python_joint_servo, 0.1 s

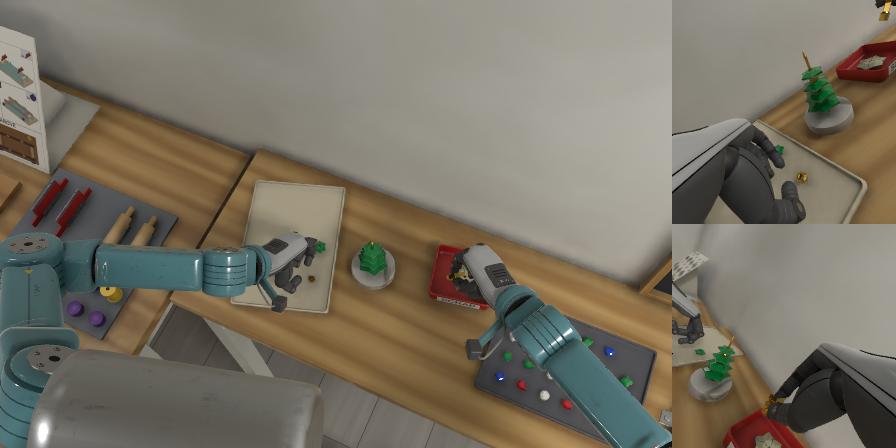R joints 67 51 -87 107 53 -21 35, 490 -93 1021, 11 41 -91, 75 56 34, 0, tips 16 38 124, 16 55 125, 6 45 62. L joints 42 52 -73 120 17 -60 80, 415 164 925, 1 -21 -98, -100 2 -2, 11, tips 17 -29 106, 17 -65 107, 6 -43 74. Torso joints 416. Base. Camera 68 -161 2038, 37 25 -89, 45 -89 -7
right.servo_j([1.170, 0.886, -1.514, 1.862, 0.920, -0.360, 0.617])
right.gripper.move(0.000)
right.move_thumb(0.016, 0.038, 0.124)
right.move_index(0.016, 0.055, 0.125)
right.move_middle(0.006, 0.045, 0.062)
left.servo_j([0.726, 0.913, -1.273, 2.101, 0.305, -1.048, 1.388])
left.gripper.move(0.011)
left.move_thumb(0.017, -0.029, 0.106)
left.move_index(0.017, -0.065, 0.107)
left.move_middle(0.006, -0.043, 0.074)
torso.move(0.416)
base.move(0.000, 0.000, 0.000)

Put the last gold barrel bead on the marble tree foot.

right.servo_j([1.172, 0.888, -1.514, 1.865, 0.922, -0.362, 0.617])
right.gripper.move(0.001)
right.move_thumb(0.017, 0.046, 0.122)
right.move_index(0.018, 0.046, 0.122)
left.servo_j([0.740, 0.885, -1.302, 2.072, 0.288, -1.043, 1.405])
left.move_thumb(0.017, -0.029, 0.107)
torso.move(0.415)
